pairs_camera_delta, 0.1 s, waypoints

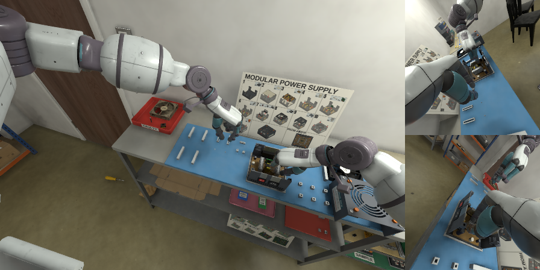R 298 139 678, -1 52 85, -91 -36 21, 0, tips 22 45 153, 24 75 155, 9 56 78. L 92 7 680, 4 67 74, -97 -16 19, 2, tips 22 -42 153, 24 -75 155, 9 -54 93. Base. Head 14 48. Camera 1519, 0 -67 -75

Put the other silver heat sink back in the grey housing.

R: position x=-2 y=+0 z=+2 rotation rx=-0.7 ry=-0.1 rz=+0.1 thumb thumb_x=+1 thumb_y=+10 thumb_z=-3 index index_x=+2 index_y=-10 index_z=-3 middle middle_x=+0 middle_y=+0 middle_z=+0 | L: position x=+1 y=+0 z=+0 grip=-1 thumb thumb_x=+0 thumb_y=+0 thumb_z=+0 index index_x=+0 index_y=+0 index_z=+0 middle middle_x=+0 middle_y=+0 middle_z=+0 | base forward=+0 left=+0 turn_left=+0.0
